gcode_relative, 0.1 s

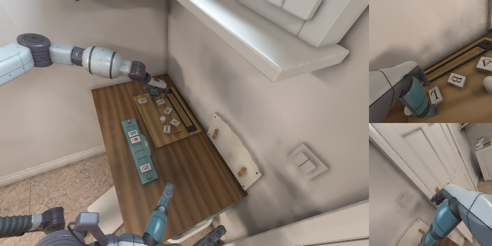R 680 -275 423, 79 46 -40, 46 -88 -10, 119, tips 21 -14 152, 30 130 154, 6 130 155. L 854 465 54, -1 0 -100, -99 -11 1, 38, tips 22 -18 154, 21 -98 155, 9 -55 92. Base. Camera 590 -336 855, 32 54 -78, 91 -41 9

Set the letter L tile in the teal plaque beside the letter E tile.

T2 G91 G1 X3.6 Y-1.2 Z-5.2 A0.0 B0.0 C-0.5 S37.9
